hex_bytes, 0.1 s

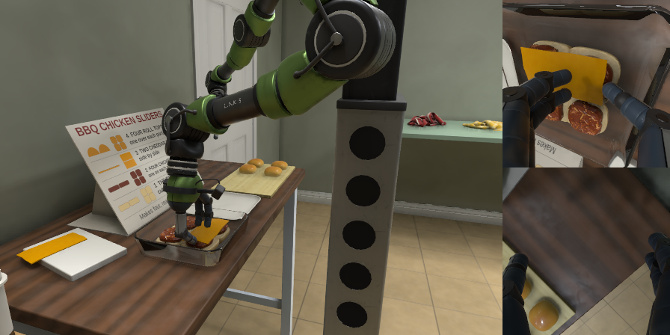R -175 261 1418, -28 93 -23, -52 6 85, 126, tips 0 -75 146, 12 74 147, -12 74 147. L -118 341 708, 14 92 35, -33 38 -86, 33, tips 0 27 146, 12 -24 147, -12 -23 147. Base. Camera 401, 0 27 96, 100 0 0

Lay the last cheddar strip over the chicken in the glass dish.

8008008008008008000008008008008008008008008008007FF7FB7FB800800800ADE800800800800800800800800800800800800
